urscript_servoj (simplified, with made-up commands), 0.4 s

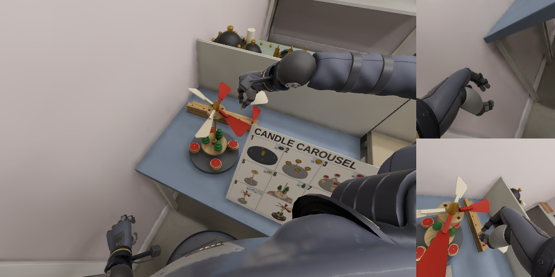R joints 105 79 -111 132 54 -58 64, 471 -288 1013, 6 6 -100, 100 1 7, 0, tips 15 37 124, 17 55 126, 7 45 62, -10 42 56, -22 41 51. L joints -36 22 -21 114 -44 -36 64, 309 200 687, 26 2 -97, -96 -8 -26, 30, tips 15 -24 124, 23 -69 125, 7 -69 125, -10 -40 66, -21 -39 60. Torso joints 720. Base. Head -21 55. Camera 116 -27 1420, 53 -21 -82, -36 -93 0
right: servoj([1.8307, 1.3796, -1.9304, 2.2953, 0.9380, -1.0209, 1.1175])
right: rq_move(255)
right: set_thumb([0.015, 0.037, 0.124])
right: set_index([0.017, 0.055, 0.126])
right: set_middle([0.007, 0.045, 0.062])
right: set_ring([-0.010, 0.042, 0.056])
right: set_little([-0.022, 0.041, 0.051])
left: servoj([-0.6302, 0.3809, -0.3719, 1.9870, -0.7676, -0.6260, 1.1235])
left: rq_move(175)
left: set_thumb([0.015, -0.024, 0.124])
left: set_index([0.023, -0.069, 0.125])
left: set_middle([0.007, -0.069, 0.125])
left: set_ring([-0.010, -0.040, 0.066])
left: set_little([-0.021, -0.039, 0.060])
set_torso([0.720])
set_base([0.000, 0.000, 0.0000])
set_head([-0.3717, 0.9662])

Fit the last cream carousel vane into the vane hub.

right: servoj([1.9478, 1.0880, -1.8831, 2.3731, 1.0032, -1.3945, 1.6051])
right: set_thumb([0.016, 0.046, 0.122])
right: set_index([0.018, 0.046, 0.123])
right: set_middle([0.007, 0.044, 0.063])
right: set_ring([-0.011, 0.043, 0.056])
right: set_little([-0.021, 0.040, 0.052])
left: servoj([-0.6312, 0.3810, -0.3727, 1.9907, -0.7671, -0.6288, 1.1216])
set_torso([0.719])
set_base([0.000, 0.000, -0.0001])
set_head([-0.3691, 0.9662])
